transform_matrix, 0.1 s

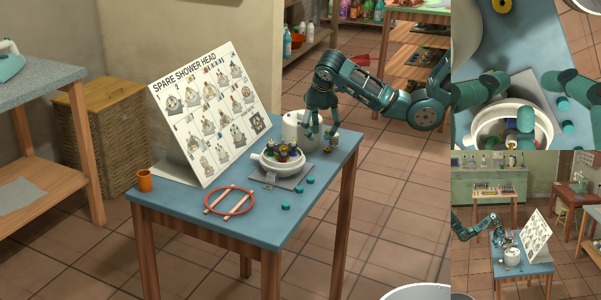R 478 -89 103, 0 0 -100, -27 96 0, 34, tips 0 -26 153, 22 13 153, -22 12 152. Base. Camera 480 1232 766, 18 -86 -48, -98 -19 -2
matrix: -0.962 -0.273 -0.001 0.478 -0.273 0.962 0.003 -0.089 0.000 0.003 -1.000 0.103; gripper: 0.034; thumb: 0.000 -0.026 0.153; index: 0.022 0.013 0.153; middle: -0.022 0.012 0.152
base: 0.000 0.000 0.000

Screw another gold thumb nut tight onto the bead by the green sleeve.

matrix: -0.987 -0.158 0.004 0.453 -0.158 0.987 -0.001 -0.127 -0.004 -0.001 -1.000 0.079; index: 0.022 0.012 0.153
